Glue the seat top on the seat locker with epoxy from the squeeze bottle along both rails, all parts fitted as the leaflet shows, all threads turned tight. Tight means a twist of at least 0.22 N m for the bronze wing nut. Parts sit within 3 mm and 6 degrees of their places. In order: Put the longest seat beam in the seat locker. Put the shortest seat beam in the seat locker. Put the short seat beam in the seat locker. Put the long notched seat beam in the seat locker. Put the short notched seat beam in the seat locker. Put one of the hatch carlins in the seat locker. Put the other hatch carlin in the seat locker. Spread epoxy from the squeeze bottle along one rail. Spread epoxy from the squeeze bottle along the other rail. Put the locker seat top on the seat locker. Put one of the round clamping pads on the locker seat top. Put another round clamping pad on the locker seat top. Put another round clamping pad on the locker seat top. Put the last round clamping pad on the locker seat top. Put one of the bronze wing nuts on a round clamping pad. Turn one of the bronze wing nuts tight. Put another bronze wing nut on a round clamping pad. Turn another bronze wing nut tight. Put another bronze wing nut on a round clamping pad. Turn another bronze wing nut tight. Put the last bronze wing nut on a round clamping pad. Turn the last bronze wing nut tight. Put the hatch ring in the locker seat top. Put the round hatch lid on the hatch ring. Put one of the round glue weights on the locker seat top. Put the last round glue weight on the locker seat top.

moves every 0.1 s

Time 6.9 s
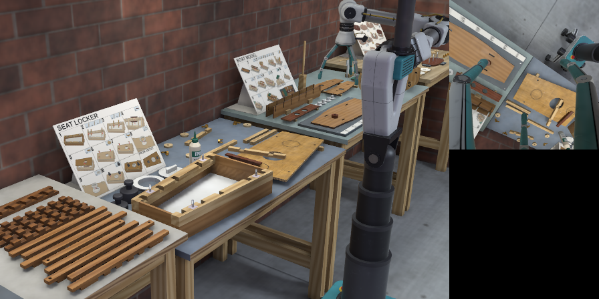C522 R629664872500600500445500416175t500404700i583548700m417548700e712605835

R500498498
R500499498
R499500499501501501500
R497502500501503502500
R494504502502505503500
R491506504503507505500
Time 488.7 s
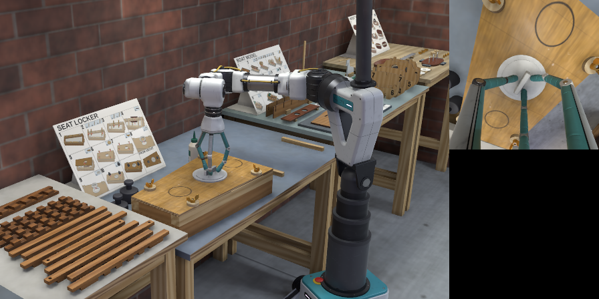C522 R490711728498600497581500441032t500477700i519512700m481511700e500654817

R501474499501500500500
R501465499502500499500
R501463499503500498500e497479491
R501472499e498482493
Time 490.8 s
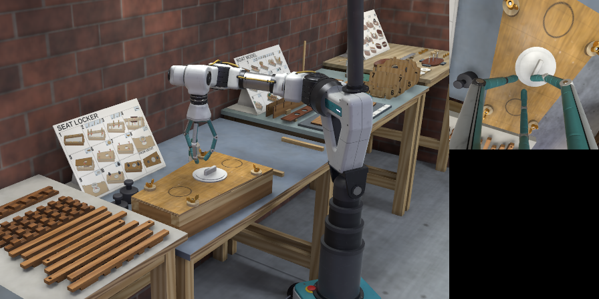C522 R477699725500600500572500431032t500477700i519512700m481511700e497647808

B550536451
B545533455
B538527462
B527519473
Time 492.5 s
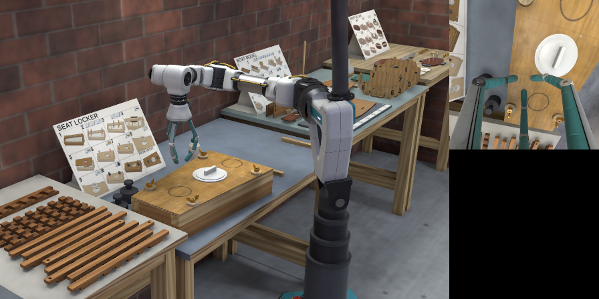C522 R461700725500600500562500422034t500476700i520512700m480511700e494647805

R445512502t500496500i504502500m496503500
R428516504t500498500i502501500m499501500
R418519504t500495500i505502500m495503500
R414520505t500498500i502501500m498501500
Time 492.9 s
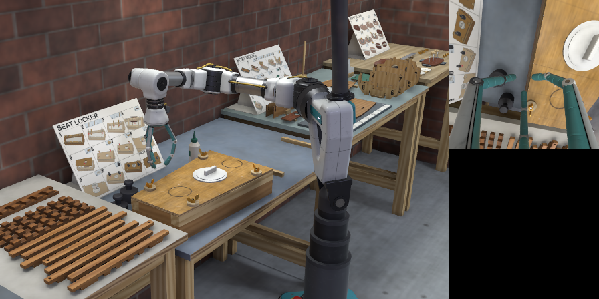C522 R440705726501600500562499422044t500471700i525514700m475514700e490648798

R418522505500499501500t500496500i504502500m496502500
R428524505
R450525504
R471524502
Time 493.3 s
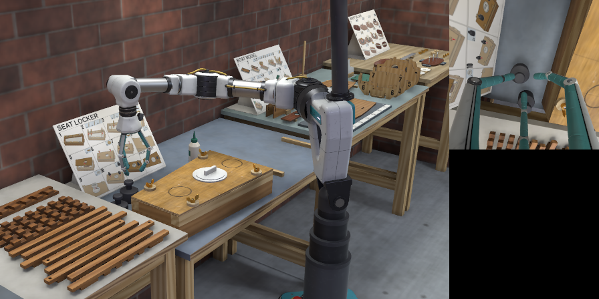C522 R419712727502600500563499422050t500469700i527516700m473515700e485650786

R488517501
hold
hold
hold
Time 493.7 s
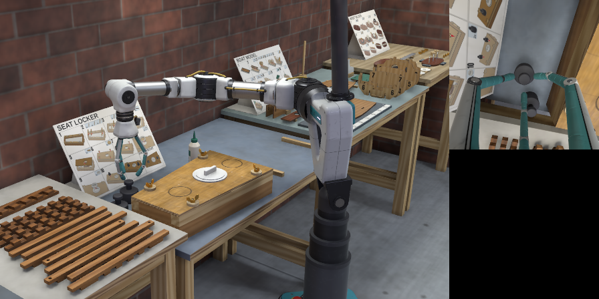C522 R416716727500600500563500422050t500469700i527516700m473515700e485652785

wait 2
R502504499t500501500i499500500m501500500
R502509498i498499499m502499499
R501516498t500502500
R501520498
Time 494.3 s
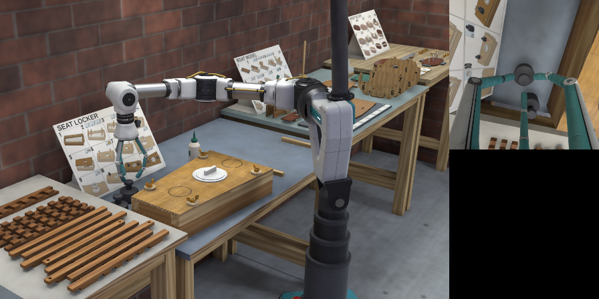C522 R417718727500600500563500422047t500470700i526515699m474515699e485653785

R501521498
R501520499
R502517499
R501513499
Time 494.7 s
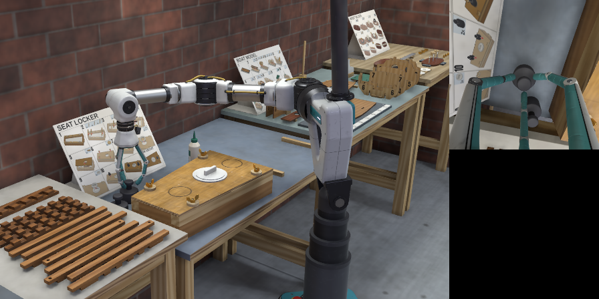C522 R416725727500600500563500422046t500471700i526515699m475515699e485656785

hold
hold
hold
R502500499
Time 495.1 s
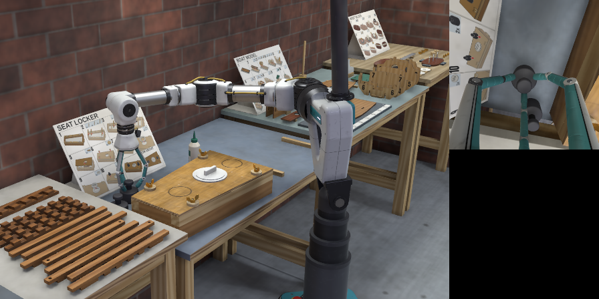C522 R416727727500600500563500422046t500471700i526515699m475515699e485657785

hold
hold
Rt500503500i498499501m502499501
Rt500506500i496498501m503498501
